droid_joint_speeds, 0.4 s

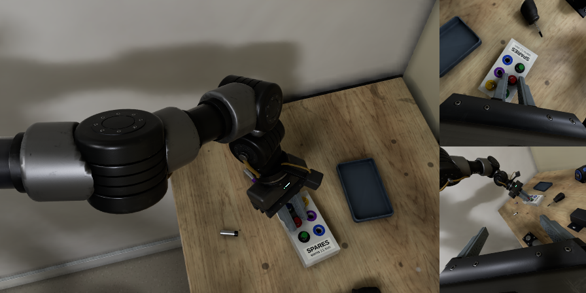R joints 35 49 -35 120 -45 5 -95, 493 -130 218, 28 91 -30, 85 -38 -35, 110. L joints 89 -16 123 60 69 -13 -17, 677 186 46, 25 -42 -87, -85 -52 0, 21. Torso joints 797. Camera 536 -90 855, 4 50 -87, 97 -21 -8

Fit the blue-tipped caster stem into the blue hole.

[0.00, 0.00, 0.00, 0.00, 0.00, 0.00, 0.00, 0.00, 0.10, -0.04, -0.05, 0.13, 0.07, 0.01, -0.01, 0.81, 0.000]
